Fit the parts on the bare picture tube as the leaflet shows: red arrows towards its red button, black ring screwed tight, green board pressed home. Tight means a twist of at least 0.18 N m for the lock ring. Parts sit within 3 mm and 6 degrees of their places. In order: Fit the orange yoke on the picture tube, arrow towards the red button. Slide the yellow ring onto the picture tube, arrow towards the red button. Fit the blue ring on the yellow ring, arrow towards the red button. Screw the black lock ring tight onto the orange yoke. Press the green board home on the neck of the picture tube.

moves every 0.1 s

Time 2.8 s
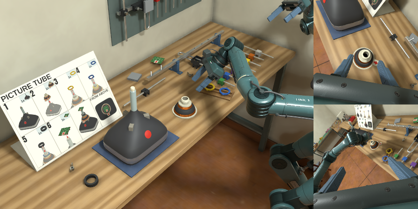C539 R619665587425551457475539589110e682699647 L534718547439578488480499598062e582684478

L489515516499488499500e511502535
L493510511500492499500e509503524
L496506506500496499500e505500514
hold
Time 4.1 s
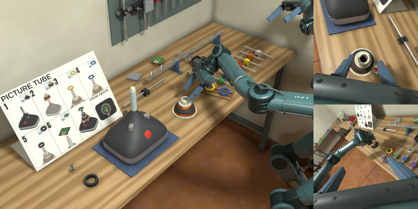C539 R619665587425550456474539589110e682699647 L527731546442579481469500595062e585688487

L493515495
L494513497
L495513498
L497508500
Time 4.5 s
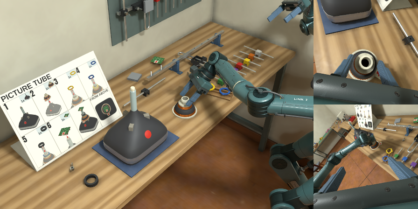C539 R619665587425550456474539589110e682699647 L524737545442579481469500595062e585691486

L499502500
hold
L500499500500500500460
L500500500500500500460
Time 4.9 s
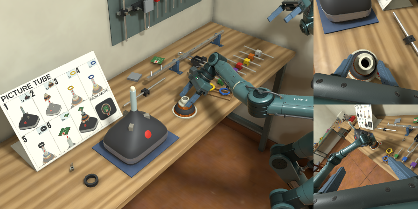C539 R619665587425550456474539589110e682699647 L524738545442579481470500595059e585691486

L500500500500500500460
L500500500500500500460
L500500500500500500460
hold
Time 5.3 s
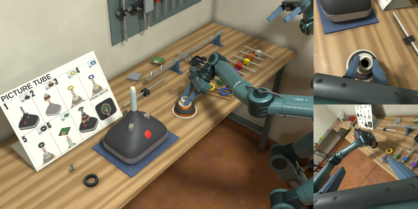C539 R619665587425550456474539589110e682699647 L524738545442579481470500595033e585691486

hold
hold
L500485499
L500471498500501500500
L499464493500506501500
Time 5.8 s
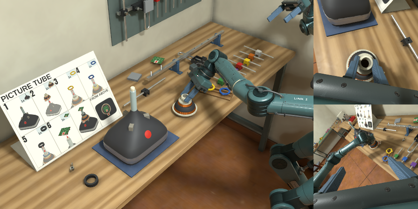C539 R619665587426550456474539589110e682699647 L524732544442579482470500595033e584688485

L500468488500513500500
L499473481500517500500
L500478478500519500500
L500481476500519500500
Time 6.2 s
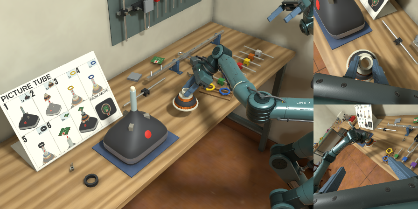C539 R619665587425550456474539589110e682699647 L524721537439579495492500600033e580684469

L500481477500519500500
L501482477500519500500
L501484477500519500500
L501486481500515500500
